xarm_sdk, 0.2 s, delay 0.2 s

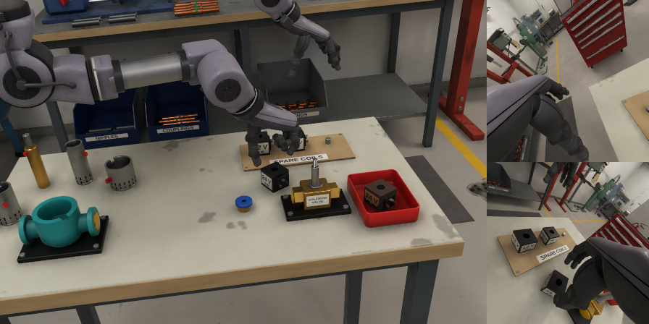R 422 -240 77, 0 0 -100, 96 27 0, 59, tips 15 10 124, 24 83 125, 5 84 125, -11 40 66, -27 37 59. L 623 1 134, 0 0 -100, -100 0 0, 96, tips 15 12 123, 26 -105 124, 5 -106 125, -16 -106 122, -40 -102 103. Camera 156 -1024 589, 21 82 -54, 95 -30 -8
right.set_servo_cartesian([422.2, -239.5, 76.7, -179.8, 0.1, 105.9])
right.set_gripper_position(522)
right.move_thumb(14.6, 9.7, 124.1)
right.move_index(23.8, 83.4, 124.9)
right.move_middle(5.0, 83.9, 124.9)
right.move_ring(-11.3, 40.0, 66.0)
right.move_little(-27.0, 37.3, 59.5)
left.set_servo_cartesian([622.7, 1.4, 133.9, -180.0, 0.0, -89.9])
left.set_gripper_position(850)
left.move_thumb(15.0, 12.0, 123.1)
left.move_index(25.9, -105.4, 124.4)
left.move_middle(5.0, -106.2, 125.3)
left.move_ring(-16.1, -106.3, 121.7)
left.move_little(-39.7, -102.0, 103.2)

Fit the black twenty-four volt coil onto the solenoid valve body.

right.set_servo_cartesian([422.5, -240.7, 49.9, -180.2, 0.3, 106.6])
right.set_gripper_position(451)
right.move_thumb(15.1, 17.6, 124.1)
right.move_index(23.8, 80.4, 124.9)
right.move_middle(5.0, 81.9, 124.9)
right.move_ring(-11.3, 40.0, 65.0)
right.move_little(-27.3, 37.2, 59.0)
left.set_servo_cartesian([622.7, 1.5, 133.9, -180.0, 0.0, -89.9])
